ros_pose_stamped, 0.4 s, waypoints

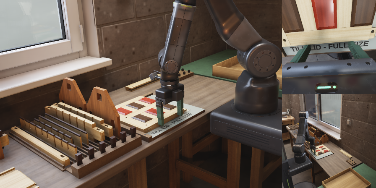R 314 162 833, 0 0 -100, 0 -100 0, 100. Base. Camera -434 1043 1359, 67 -66 -35, -71 -70 -6
pose: {position: {x: 0.3142, y: 0.1623, z: 0.8334}, orientation: {x: 1.000, y: -0.002, z: -0.001, w: 0.001}}
gripper: {position: 0.1003}
base: {forward: 0.0000, left: 0.0000, turn_left: 0.000}

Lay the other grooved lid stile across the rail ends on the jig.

pose: {position: {x: 0.3170, y: 0.1565, z: 0.8678}, orientation: {x: 1.000, y: 0.011, z: -0.001, w: 0.002}}
gripper: {position: 0.0603}
